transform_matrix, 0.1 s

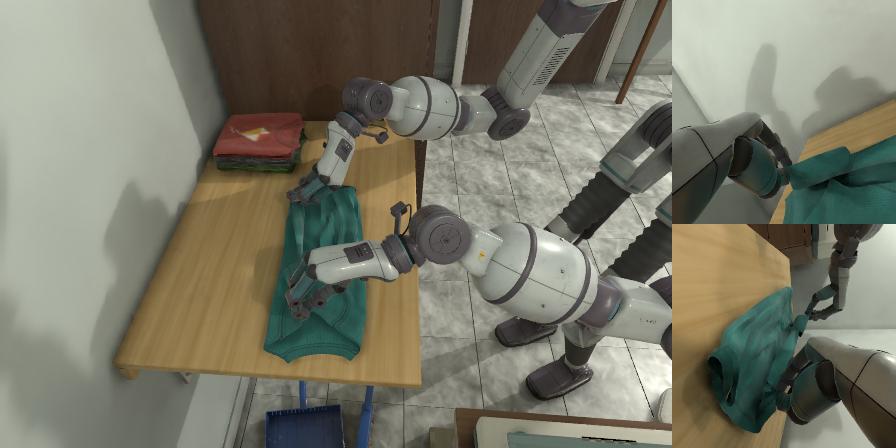R 716 -226 835, 74 -24 -62, 33 94 2, 0, tips 22 51 151, 31 70 154, 6 70 153. L 785 76 860, 59 -1 -81, -81 2 -59, 0, tips 21 -54 150, 30 -72 154, 6 -63 151. Base. Camera 827 501 1491, -17 -67 -72, -94 32 -7
right matrix: -0.583 0.327 0.744 0.716 0.220 0.945 -0.243 -0.226 -0.782 0.022 -0.623 0.835; gripper: 0.000; thumb: 0.022 0.051 0.151; index: 0.031 0.070 0.154; middle: 0.006 0.070 0.153
left matrix: -0.021 -0.810 0.586 0.785 -1.000 0.016 -0.014 0.076 0.002 -0.586 -0.810 0.860; gripper: 0.000; thumb: 0.021 -0.054 0.150; index: 0.030 -0.072 0.154; middle: 0.006 -0.063 0.151
base: 0.000 0.000 0.000

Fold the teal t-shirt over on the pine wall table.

right matrix: -0.553 0.313 0.772 0.709 0.185 0.950 -0.253 -0.224 -0.812 0.003 -0.583 0.831; thumb: 0.024 0.070 0.143; index: 0.030 0.055 0.148; middle: 0.007 0.065 0.150
left matrix: -0.003 -0.790 0.613 0.776 -1.000 0.003 0.000 0.079 -0.002 -0.613 -0.790 0.849; thumb: 0.024 -0.072 0.143; index: 0.029 -0.054 0.147; middle: 0.006 -0.062 0.150
